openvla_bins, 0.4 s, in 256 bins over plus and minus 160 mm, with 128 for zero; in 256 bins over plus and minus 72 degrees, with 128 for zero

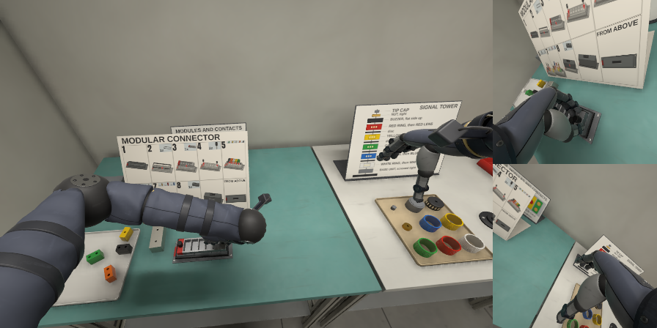R 326 22 443, 0 73 68, -10 -68 73, 96, tips 15 -12 123, 21 106 124, 4 106 125, -13 107 122, -28 104 102. L -71 228 632, 0 73 68, 82 39 -41, 19, tips 14 -30 125, 24 -64 126, 7 -64 126, -10 -40 66, -22 -39 60. Base. Head -6 43. Camera 654, 0 -73 -68

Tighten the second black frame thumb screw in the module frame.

128 128 128 128 128 128 255 128 128 128 128 128 128 128 128 128 128 128 128 128 128 128 127 128 128 128 142 140 21 128 123 127 128 131 128 128 132 127 128 128 128 128 128 128 128 128 128 128 128
